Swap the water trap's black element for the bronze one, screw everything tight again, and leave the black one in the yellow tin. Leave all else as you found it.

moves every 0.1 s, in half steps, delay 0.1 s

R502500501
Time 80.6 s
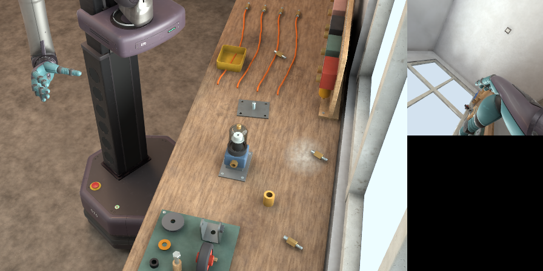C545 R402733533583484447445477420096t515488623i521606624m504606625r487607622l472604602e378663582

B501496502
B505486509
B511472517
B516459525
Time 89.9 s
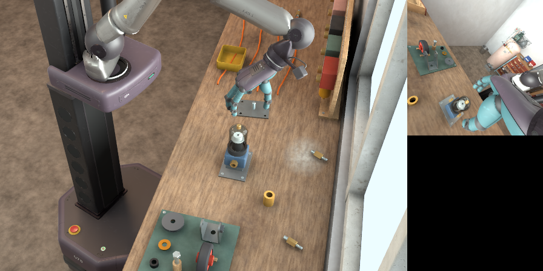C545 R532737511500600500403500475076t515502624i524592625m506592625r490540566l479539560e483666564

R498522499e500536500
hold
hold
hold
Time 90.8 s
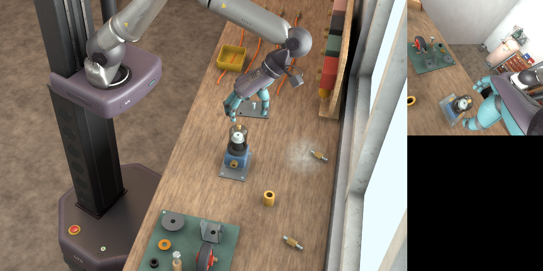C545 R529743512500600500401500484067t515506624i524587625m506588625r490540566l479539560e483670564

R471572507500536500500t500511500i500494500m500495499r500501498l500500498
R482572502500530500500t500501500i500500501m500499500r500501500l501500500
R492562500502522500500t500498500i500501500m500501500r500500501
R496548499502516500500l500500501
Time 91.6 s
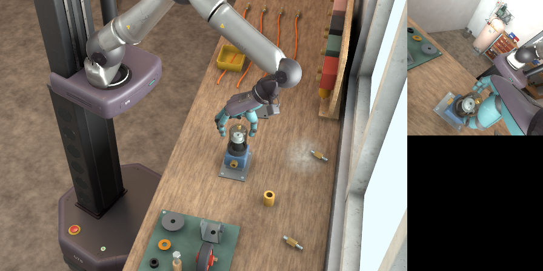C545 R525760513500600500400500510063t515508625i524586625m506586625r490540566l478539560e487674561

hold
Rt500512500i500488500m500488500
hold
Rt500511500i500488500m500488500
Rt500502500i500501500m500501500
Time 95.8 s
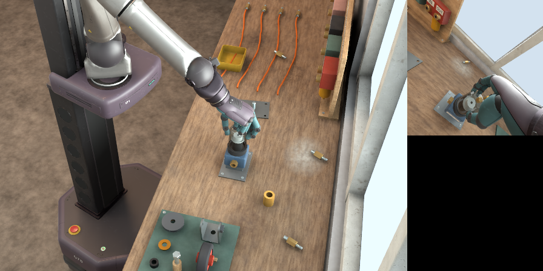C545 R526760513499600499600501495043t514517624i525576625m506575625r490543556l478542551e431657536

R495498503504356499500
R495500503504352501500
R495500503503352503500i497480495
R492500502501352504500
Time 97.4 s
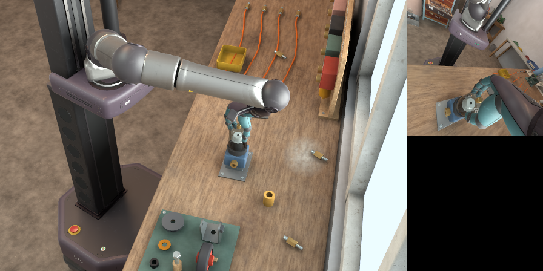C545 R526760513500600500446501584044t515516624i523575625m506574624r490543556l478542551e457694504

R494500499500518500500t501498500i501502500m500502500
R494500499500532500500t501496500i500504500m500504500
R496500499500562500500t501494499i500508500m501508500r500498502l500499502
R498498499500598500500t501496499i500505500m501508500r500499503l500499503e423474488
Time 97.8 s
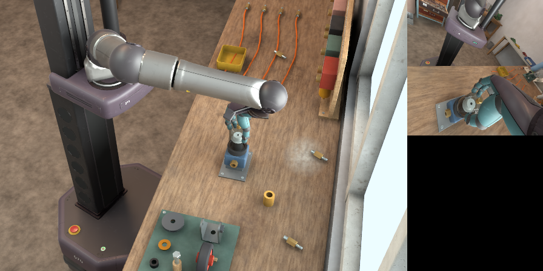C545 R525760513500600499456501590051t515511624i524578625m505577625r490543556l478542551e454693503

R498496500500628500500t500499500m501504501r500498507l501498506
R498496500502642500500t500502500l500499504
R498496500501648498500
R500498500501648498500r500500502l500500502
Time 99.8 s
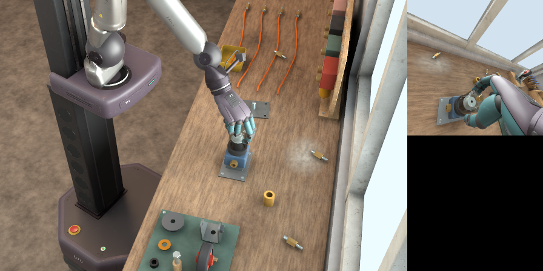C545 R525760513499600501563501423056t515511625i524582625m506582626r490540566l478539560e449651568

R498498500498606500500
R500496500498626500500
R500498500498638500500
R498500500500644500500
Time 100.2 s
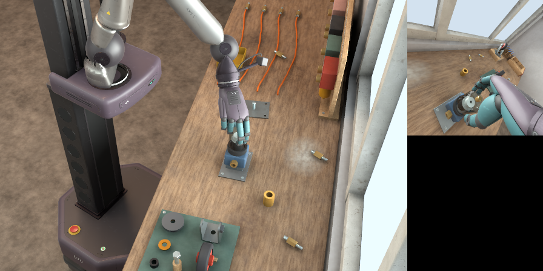C545 R525760513500600501516501401056t515511625i524582625m506582626r490540566l478539560e457653574

R497502503500646500500
R497502505502648500500
R497502503502648500500
R497502503504648499500
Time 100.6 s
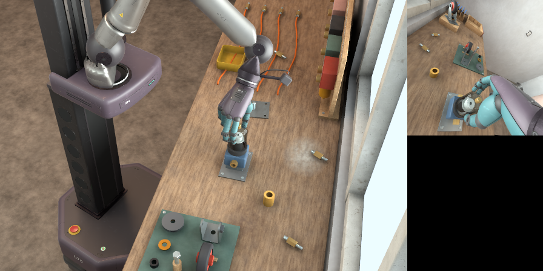C545 R525760513501600499437500423056t515511625i524582625m506582626r490540566l478539560e475663577

R497502503504636499500
R497502503504610499500
R499502502504576499500
R499502502504542499500
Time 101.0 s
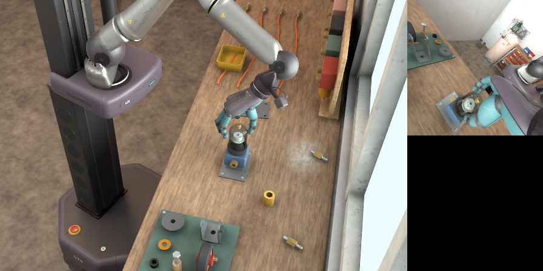C545 R525760513500600498400500492056t515511625i524582625m506582626r490540566l478539560e489674570

hold
hold
hold
R498500499502496500500t500503500i500496501m500496500
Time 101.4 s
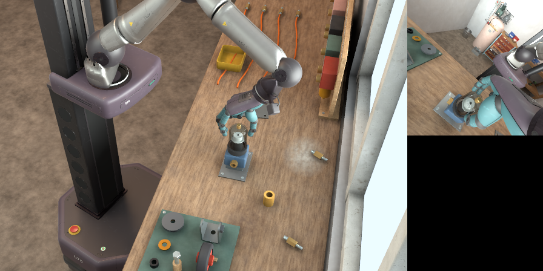C545 R525760513500600499401500511056t515511625i524582625m506582626r490540566l478539560e490677567

R498500499500490500500t500510500i500495501m500495500
R498498499500476500500i500495500m500495500
R496498501500460500500t500499500i500494500m500495500
R494498499500424500500t500505499i500496499m500497499e468464528
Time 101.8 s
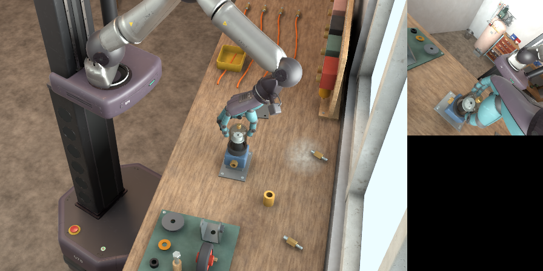C545 R525760513500600500400500505048t515515625i524578626m506578626r490540566l478539560e490676568

R496498499500390500500t501520496i499490498m500492497r500500498l501501498
R498498499500364500500t502535491i499486497m499487496r500500497
R498498499498354500500t502538489i498483497m499485496l501500497
R498496499498352500500t502538489i498481496m500484496r500500497l501500497
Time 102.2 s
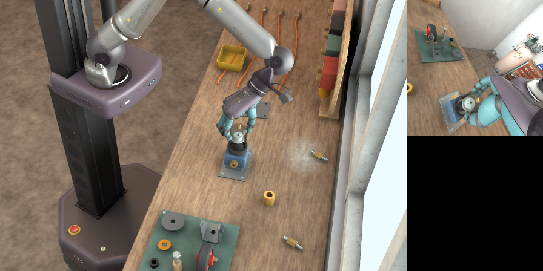C545 R525760513501600501412501453045t516516625i524576625m506575625r490540565l479540558e483669574

R498496499498352500500t502537489m500484495r500500497
R498496500500354500500t501534490i499482496m500485495r500500497l500500498
R498498500500356500500t501531492i499484497m500487496r500500497l500500498
R499498502500366498500t500526494i499486497m500489497l500500498
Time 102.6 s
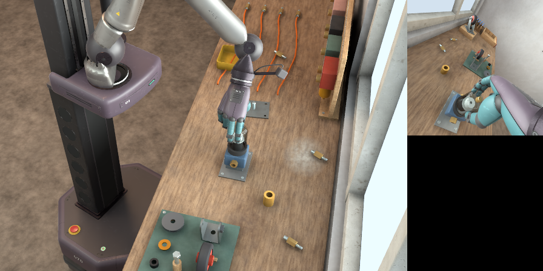C545 R525760513500600501479501402044t516516625i524576626m506575625r490540561l479539555e466657577

R499498502500376498500t500523495i499488498m500490498r500501497l500501498
R497498503500394498500t500520496i499489498m500491498l500501498
R497498503500414498500t501519496l500501498
R497498503500428498500r499501498
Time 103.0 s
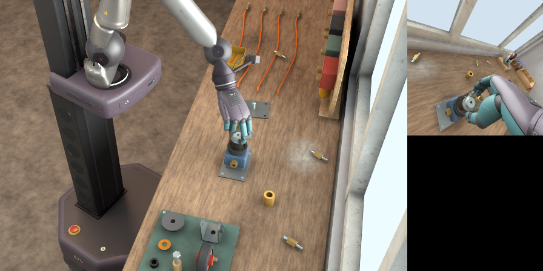C545 R525760513499600501551501414045t515517624i524577626m506576625r490541558l479540553e451651571

R497498503500436500500t501521496i499486498m500488497l500501499
R496498501500440500500t501525494i498485497m500486496r499501499e460500436
R496498501500444500500t502527494i498483497m500485496r500502499
R497498503502442500500e462510427
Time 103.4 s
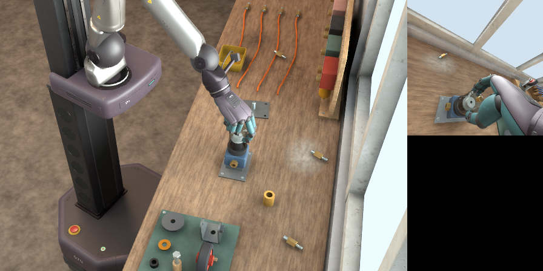C545 R525760513499600500581501441045t515517624i524577626m506577625r490542556l478541551e444650561

R497498503502436500500e460514419
R497498503502428500500t502526494
R497498503502412500500e459534391
R497498503504392501500
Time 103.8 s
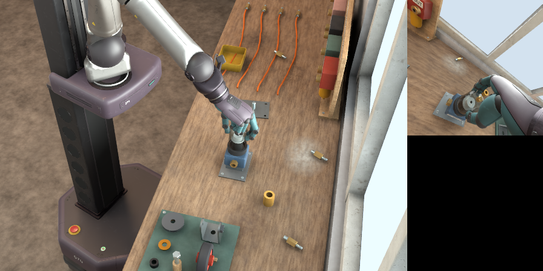C545 R525760513499600499597501474044t515518624i524577626m506577625r490543556l478542551e437652549

R497498503504374501500
R497498503504362499500t502525494i499484497m500486496
R495498503502356500500
R495498503502354501500t503524494i499486497m500487496
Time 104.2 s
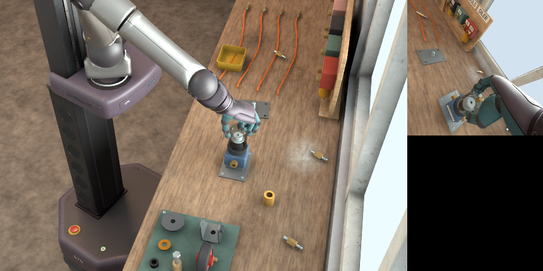C545 R525760513499600499591501540045t514517624i524576626m506577625r490543556l478542551e432662527

R495498503500354502500
R495498503500354502500t505524495
R494498501500354502500t505527494
R494498501500356502500t505529493i498486497m500487496
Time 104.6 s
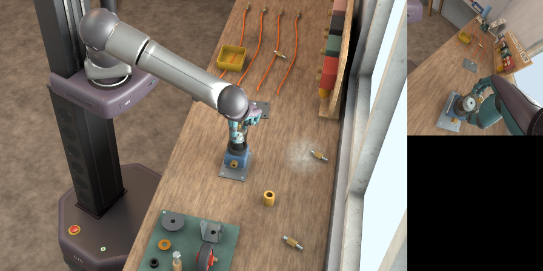C545 R525760513501600499518501598045t513516624i524575625m506576625r490543556l478542551e446681509

R494498501501380504500t505529493
R494496501499410504500
R494496501499448502500
Rt505530493
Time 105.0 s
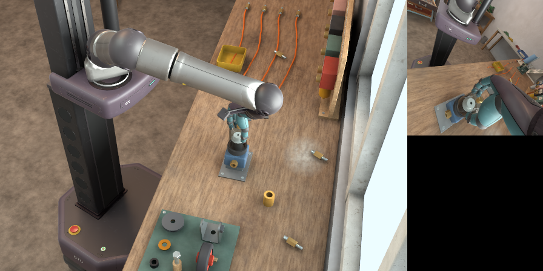C545 R525760513501600500456500590045t514516624i523575625m506575625r490543556l478542551e457687508

R494498501500492500500
hold
Rt504529493m500488497
Rt503523496i499489499m500491498
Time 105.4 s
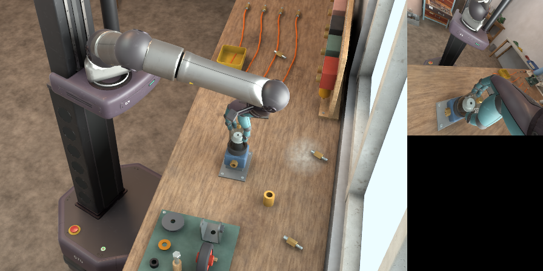C545 R525760513501600500446501584045t514515624i523575625m506575625r490543556l478542551e459688509

R494498499500506502500t501509499i500496499m500497499
R494498499500510502500t500499500i500501500m500501500
R496498499500522500500t500497500i500503500m500503500
R496498501500538500500t501496500i500505500m500505500
R498498500500574500500t502496500i500507500m500507500r500499502l500499503
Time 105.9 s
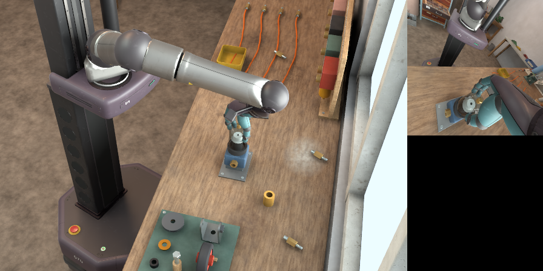C545 R525760513500600500450500586049t513512624i523576625m506576625r490543556l478542551e458688508

R498498500500610500500t501498500i500505500m500504500r500498506
R498498500500634498500t501500500i500502500r500498504l501498506
R498498500500646498500t500502500r500497504
R500498500500648498500r500498504l500500503
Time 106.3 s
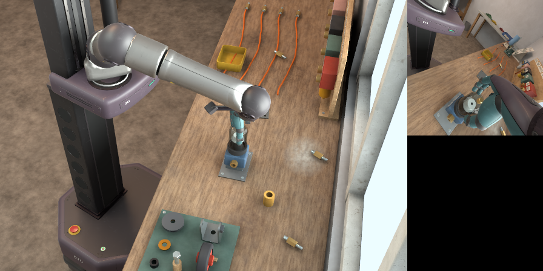C545 R525760513499600499501501600058t515509625i523582625m506582625r490541560l478540555e448682509

R500498500501650498500l500500502
R500498500501648498500l500500502
R498498500501646498500r500501502
R498498499500642498500
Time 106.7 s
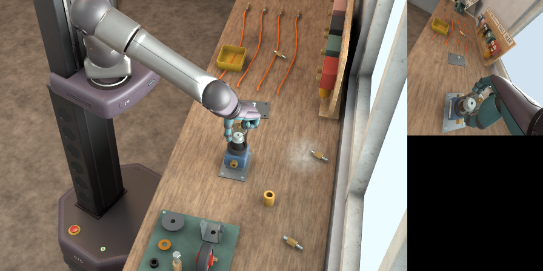C545 R525760513499600500577501564056t515511625i523582625m506582625r490539564l478539558e433667520

R498500499500634498500
R498498499498616499500
R498496499498596499500
R498494499498580499500e542474605
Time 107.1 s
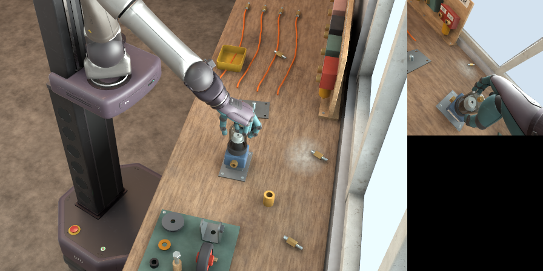C545 R525760513498600501600502491056t515511625i523582625m506582625r490540566l478539559e435654542

R498494500500568498500
R498496500500560498500e535490576
R498496500500556498500
R498496500500558498500e536498563
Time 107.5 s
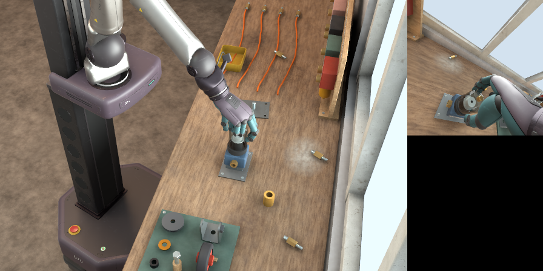C545 R525760513499600501585501447056t515511625i523582625m506582625r490540566l478539559e443651561

R500496500500560498500
R500496500500566500500
R500498498500580500500
R498498499498598500500
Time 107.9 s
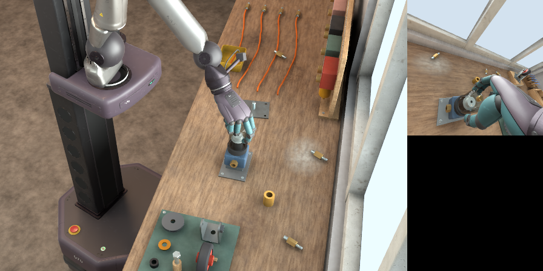C545 R525760513499600501560501420056t515511625i523582625m506582625r490540566l478539559e450651571

R498498499498618500500e574528550
R498496500498634500500
R498498500500642500500
R498500500500646500500
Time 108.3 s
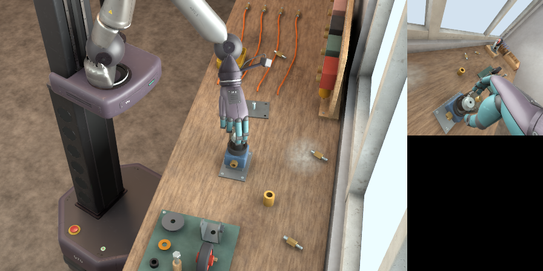C545 R525759513500600501496501400056t515511625i523582625m506582625r490540566l478539559e464657578

R497502503500646500500
R497502505502648500500
R497502505502648500500
R497502503504646499500
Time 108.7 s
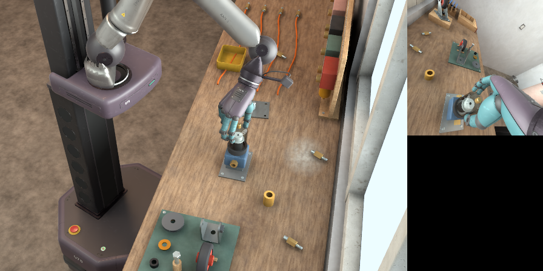C545 R525759513501600499421500438056t515511625i523582625m506582625r490540566l478539559e482669578

R499504502504624501500
R499504502506594499500
R499502502504556499500
R496500501504528499500
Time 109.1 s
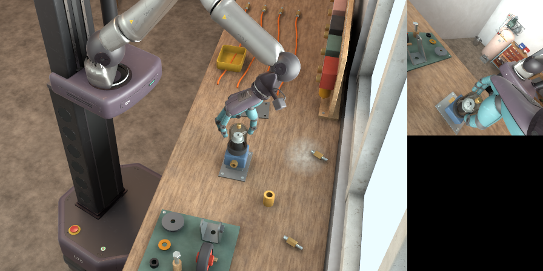C545 R525760513500600499400500503056t515511625i523582625m506582625r490540566l478539559e491677570

hold
hold
hold
R498500500500496500500t500505500i500495500m500495500
